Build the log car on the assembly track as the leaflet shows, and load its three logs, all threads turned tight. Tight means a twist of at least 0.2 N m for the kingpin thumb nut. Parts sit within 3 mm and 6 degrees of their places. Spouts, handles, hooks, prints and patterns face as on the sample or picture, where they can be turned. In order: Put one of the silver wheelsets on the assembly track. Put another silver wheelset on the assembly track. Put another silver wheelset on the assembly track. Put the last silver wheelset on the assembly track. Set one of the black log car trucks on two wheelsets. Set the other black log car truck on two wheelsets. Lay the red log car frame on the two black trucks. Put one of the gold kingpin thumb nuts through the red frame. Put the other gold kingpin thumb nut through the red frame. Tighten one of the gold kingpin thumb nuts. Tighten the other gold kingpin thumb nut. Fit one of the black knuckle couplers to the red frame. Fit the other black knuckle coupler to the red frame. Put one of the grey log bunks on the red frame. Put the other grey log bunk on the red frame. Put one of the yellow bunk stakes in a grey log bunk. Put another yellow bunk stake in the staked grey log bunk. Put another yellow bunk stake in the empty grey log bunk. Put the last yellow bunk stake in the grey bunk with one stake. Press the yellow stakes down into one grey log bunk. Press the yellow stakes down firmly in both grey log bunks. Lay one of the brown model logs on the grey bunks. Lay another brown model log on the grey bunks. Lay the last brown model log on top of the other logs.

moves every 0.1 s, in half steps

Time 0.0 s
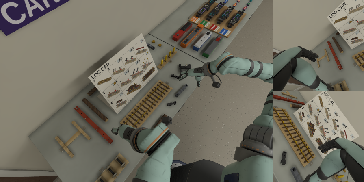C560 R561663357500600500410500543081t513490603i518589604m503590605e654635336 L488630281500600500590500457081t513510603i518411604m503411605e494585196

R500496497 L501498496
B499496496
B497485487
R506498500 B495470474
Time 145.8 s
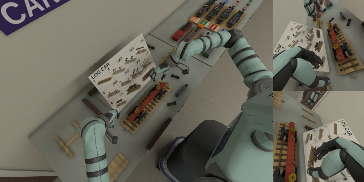C560 R522664364496600499401496487030t513518604i520561606m506561605e613631398 L466667306500600500470500405033t513484605i520438606m505438605e476648220

Le507572542
Le511570549
Le512556545
hold
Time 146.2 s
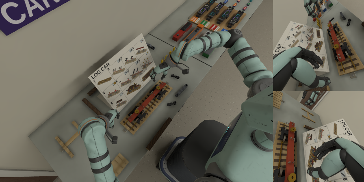C560 R522664364496600499401496487030t513518604i520561606m506561605e613631398 L466667306500600500470500405033t513484605i520438606m505438605e478662228

hold
hold
hold
Re491534500
Re485562499
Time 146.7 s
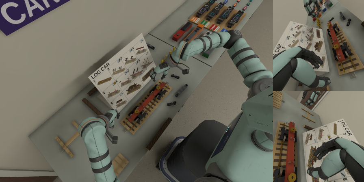C560 R522664364496600499401496487030t513518604i520561606m506561605e613634398 L466667306500600500470500405033t513484605i520438606m505438605e478663229

Re480572494
Re478572491
Re478568486
hold
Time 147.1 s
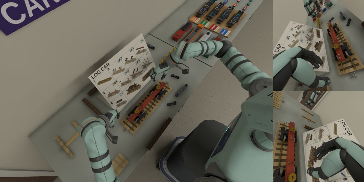C560 R522664364496600499401496487030t513518604i520561606m506561605e609649397 L466667307500600500470500405033t513484605i520438606m505438605e478663229

hold
hold
hold
R504502502500486500500t500499500m500501500e497516496 L515504510502484501500
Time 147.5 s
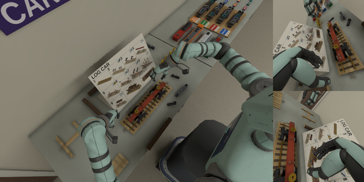C560 R522664364496600499401496486030t513518604i520561606m506561605e608650396 L466667307499600500472500404033t513484605i520438606m505438605e478663229

R505506503500470500500t500498500i500501499 L531514523503466499500
R507510504499456502500 L544522537503450499500e511532508
R509514505499444502500t500499500i500501500 L555526545504436500500e511532517
R509518505499436502500 L562530550504430500500e509526525
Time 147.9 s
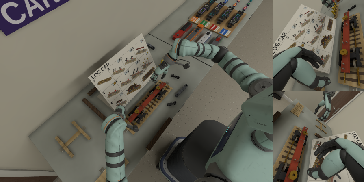C560 R523668365496600497413495451033t513517604i520562605m506562605e608655395 L477673316499600502513502401033t513484605i520438606m505438605e481668230

R509518505499432502500 L562530551506428501500e505516541
R509518505499432502500 L560530550506430501500e504508556
R507518504499434502500 L557528546504434500500e507504569
R505514503501442503500 L547520536504446502500
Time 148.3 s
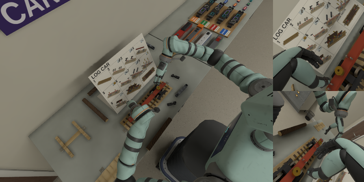C560 R524672366497600494448493415033t513517604i520562606m506562605e603658393 L489680326496600504560505420033t513484605i520438606m505438605e482670241

R504514502502454501500 L533512524504462502500
R504520500500472500500 L517504511503480499500
R504526497500488500500
R504530497
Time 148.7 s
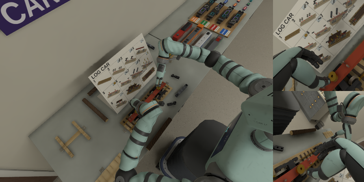C560 R525677367497600493465492407033t513517604i520562606m506562605e600659391 L492681329496600504570506429033t513484605i520438606m505438605e482670248

R503530499
R501516498
hold
R501498498
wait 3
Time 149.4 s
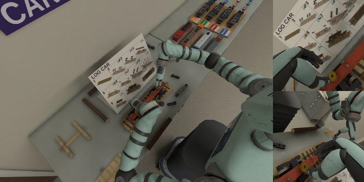C560 R525681367498600493464493407033t513517604i520562606m506562605e600662390 L492681329496600504570506428033t513484605i520438606m505438605e482670248

hold
R502496496 L502496496
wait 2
L501498498
hold
R501504498 L501504498
R502518496 L501516498501500503500
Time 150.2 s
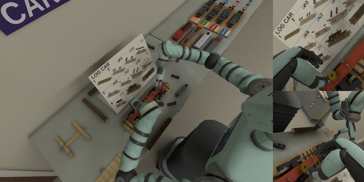C560 R525682367497600493464493407033t513517604i520562606m506562605e600662390 L491682329496600504570506429033t513484605i520438606m505438605e483670247

R502530496 L501530498
R501536498 L501538498
R501536498 L501536498
R501528498 L501528498
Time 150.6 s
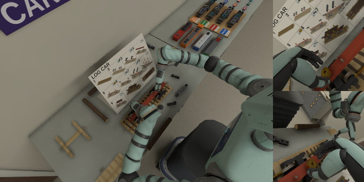C560 R525691366498600493464493407033t513517604i520562606m506562605e601667389 L491691329495600505570507428033t513484605i520438606m505438605e485675245

R503518499 L502518496
hold
hold
hold
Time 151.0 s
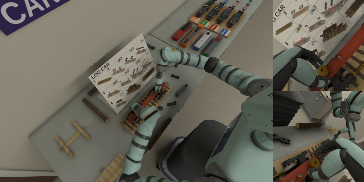C560 R525693366498600493464493407033t513517604i520562606m506562605e601669388 L491693329495600505570507428033t513484605i520438606m505438605e485677244

R500496500502464501500e463486489 L502496501502472501500t500499500
R497496501502430501500t500503500i500496500m500497500 L501494503502444501500t500495500i500504500m500503500
R496496500500422500500t500505500i500494500m500495500 L504496502501440498500t500493500i500506500m500505500
R498496499503426499500i500494500m500495500 L503498499501448498500i500506500m500505500e515504549
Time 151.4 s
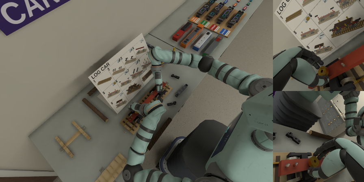C560 R524693367501600493512493401026t513520604i520558606m506558605e591663385 L491693329494600504591507458025t513479605i520442606m505441605e489679252

R502496496503454499500t500504500i500495500m500495500 L504496497500470500500t500495500i500505500m500505500
Rt500504500i500499500 L504496497t500497499i500501499m500501499
R504496497500498500500t500499500i500498500m500499500 L504496497t501492498i499503499m500502499
Rt500504499i499496499m499498499 Lt501490497i499504499m500503499
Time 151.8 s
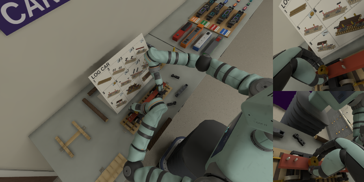C560 R524692367502600494525493403021t513522604i520556606m506555605e586659384 L491693329494600503594507466020t513477605i520444605m505444605e489678256

Rt501510497i499493498m499496498 Lt501493498i499504499m500502499
R500498500502508501500t501515495i499491497m499494497 L500494500499504502500t501493498i499505499m500502499
R501498498499544502500t501514496m500495498 L500496500501528503500t501492498m500502499
R504500497499580502500t502514496i499490497m500495498 L503498499501556503500
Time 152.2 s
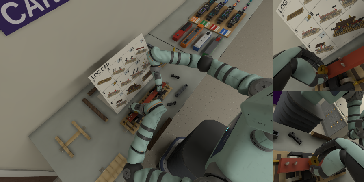C560 R524693367500600494503494400016t511524603i521554605m505553604e589662385 L491693329493600504588508452018t513476604i520445605m505445604e489679253

R504500497499598502500e578560514 L503498499501576503500t501489497i499507498m500503499
R502500496497602501500 L499500497502586501500t501488497i499508498m500504499
R502500496496602500500t504513497i498492498m500496499 L499500497503592499500t501486496m500505499
R500500496497602501500t504512497i498493498e570538501 L499498497503596499500t501485496i499508498
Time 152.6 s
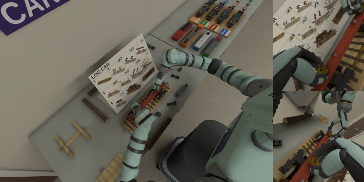C560 R524693366496600495440493420016t511524604i521553605m505552604e607672388 L491693329496600507548508413017t513475604i519445605m505446604e484675238

R500500496497600501500t504512497m500497499 L501498498501598498500i499509498
R500500496496600503500t505511498i498495499m500498500e542524497 L500498500501600498500t501486496m500505498
R499500497499600502500t505510498i499495499m500499500 L502498501501600498500t501487496m500504498
R499500497499600502500t505509498i499496499e497516489 L502498501502602501500t501489497i500506498m500503499e497492537
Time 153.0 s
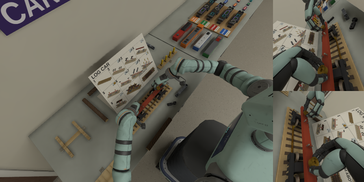C560 R524693367492600499401492493017t511523604i520553605m505552604e616677388 L491693329503600508467508406017t512475604i520445605m505447604e481670233

R499500497500600500500t504508498 L500500500502602501500t501490497i500505498m500502499
R497500496500598500500t504507498i499497499m501500500e451518477 L500500500500602500500t501491498m500501500
R496500495502594501500 L500500500499602502500
R496500495500590500500t503505499i500498499m500501500 L500500500498604504500t500494498i499504499
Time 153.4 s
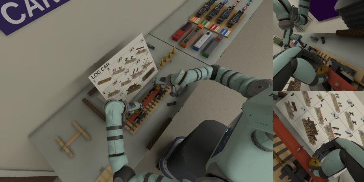C560 R524693367493600504421492561018t511522604i520553605m506553604e608680384 L491693329507600505410508456017t513475604i520445605m505446604e481666248

R497502496498582499500t501502500i500499500m499500500 L501500498498604504500t500498500i500501500m500501500
R499502497499570497500t500500501i500501500e435538434 L503500499499596502500t500501500i500499500m500499500
R497494496501540498500t500499500i500502500m500501500 L503496499499558502500t500501500i500499500
R498488495504508500500t501499500i500502500 L501490498499512502500t500502500i500498500m500498500
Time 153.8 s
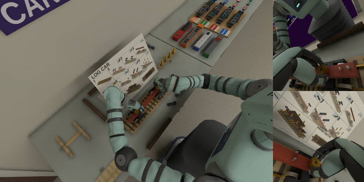C560 R523693367496600505452494587021t510520604i520554605m505554605e596687372 L491693329508600500401508509020t513477604i520443605m505445605e483657264

R503488495504470500500t501498499i500503500m500502499 L502488496499460502500t500502500i500498500m500497500
R504490497504436500500t501495500i500507500m500506500 L502492496500418500500t500505500i500495500m500495500
R503490499504410502500t501496500m500507500 L502494496501398498500t500505500i500496500m500495500e491552409
R504494500502394501500t501498500i500505500m500506501 L504496497501390498500
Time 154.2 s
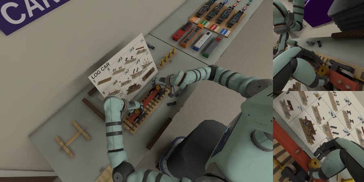C560 R523692366493600505415491551031t512516604i520560605m505560605e605680383 L491692329506600504414507450030t513481604i520439605m505440605e481664251

R504496500499388502500t501500500 L504496497502386496500
R504496500497388501500m500501500 L503496499504386497500m500499501
R503496499499386502500e520484513 L501496498504388497500t500501500e506516437
R502498501499386502500 L501496498504388497500
